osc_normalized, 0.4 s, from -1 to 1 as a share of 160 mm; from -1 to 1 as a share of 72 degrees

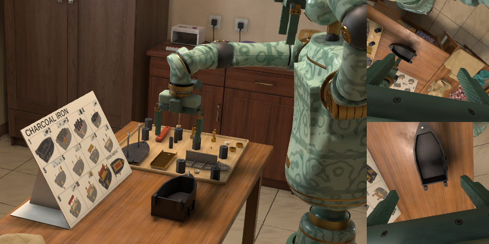R 492 78 1016, 0 1 -100, -95 33 0, 110. L 242 228 1353, 5 0 -100, -1 100 -1, 110. Base. Camera 499 1714 1635, -1 -94 -33, -100 -1 6

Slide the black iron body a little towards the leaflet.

[0.004, -0.004, -0.546, 0.000, 0.000, 0.000, -1.00, 0.000, 0.000, 0.000, 0.000, 0.000, 0.000, -1.00, 0.000, 0.000, 0.000]
